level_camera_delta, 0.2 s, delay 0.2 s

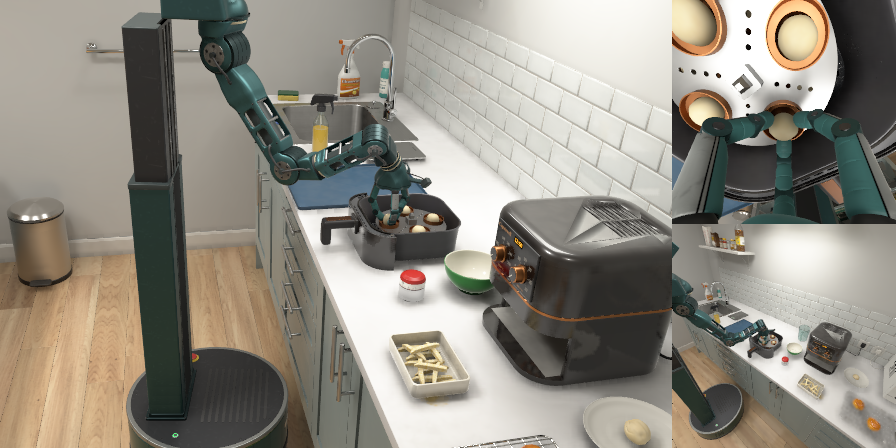R 183 794 1674, 0 100 0, -80 0 -61, 26, tips 0 -22 151, 18 10 151, -18 10 151. Base. Camera 878, 2 44 90, 100 -5 0

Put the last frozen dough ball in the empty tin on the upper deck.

R500500500500500500505t500498500i503502500m497502500 B500500500
